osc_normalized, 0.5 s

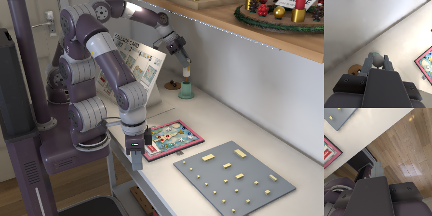R 116 -449 898, 1 1 -100, -42 -91 -1, 0. L 604 44 948, 39 -40 -83, -71 -70 1, 31. Base. Camera -173 -1141 1495, 42 77 -48, 87 -49 -3

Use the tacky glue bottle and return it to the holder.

[0.000, 0.000, 0.000, 0.000, 0.000, 0.000, 1.00, 0.001, 0.003, -0.187, 0.000, 0.000, 0.000, 0.40, 0.000, 0.000, 0.000]
